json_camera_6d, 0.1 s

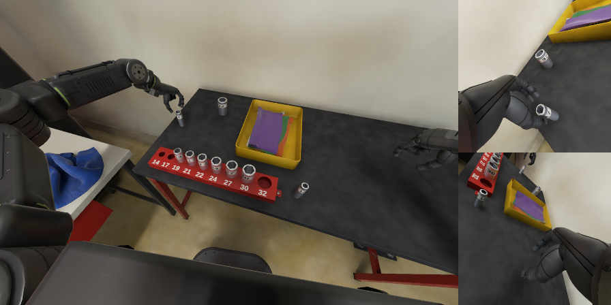R 466 19 396, 11 54 83, -61 -63 49, 25, tips 12 13 105, 13 66 105, 5 37 62, -8 34 56, -18 33 50. L -223 -189 640, 1 62 78, -62 62 -48, 36, tips 12 -15 105, 20 -63 105, 5 -64 105, -9 -34 55, -18 -33 49. Base. Head 8 52. Camera 502, 0 -61 -79
{"right": {"position": [0.466, 0.019, 0.396], "rotation": [-0.788, 0.559, -0.260, -0.606, -0.627, 0.489], "gripper": 0.025, "thumb": [0.012, 0.013, 0.105], "index": [0.013, 0.066, 0.105], "middle": [0.005, 0.037, 0.062], "ring": [-0.008, 0.034, 0.056], "little": [-0.018, 0.033, 0.050]}, "left": {"position": [-0.223, -0.189, 0.640], "rotation": [0.786, 0.483, -0.387, -0.618, 0.619, -0.485], "gripper": 0.036, "thumb": [0.012, -0.015, 0.105], "index": [0.020, -0.063, 0.105], "middle": [0.005, -0.064, 0.105], "ring": [-0.009, -0.034, 0.055], "little": [-0.018, -0.033, 0.049]}, "base": [0.000, 0.000, 0.000], "head": [0.140, 0.907]}

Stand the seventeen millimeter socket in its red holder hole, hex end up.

{"right": {"position": [0.466, 0.019, 0.396], "rotation": [-0.788, 0.558, -0.261, -0.607, -0.628, 0.488], "gripper": 0.025, "thumb": [0.012, 0.014, 0.105], "index": [0.013, 0.065, 0.105], "middle": [0.005, 0.037, 0.062], "ring": [-0.008, 0.034, 0.055], "little": [-0.018, 0.033, 0.050]}, "left": {"position": [-0.226, -0.198, 0.654], "rotation": [0.787, 0.486, -0.379, -0.616, 0.623, -0.482], "gripper": 0.035, "thumb": [0.012, -0.015, 0.105], "index": [0.020, -0.063, 0.105], "middle": [0.005, -0.063, 0.105], "ring": [-0.009, -0.034, 0.055], "little": [-0.018, -0.033, 0.049]}, "base": [0.000, 0.000, 0.000], "head": [0.141, 0.907]}
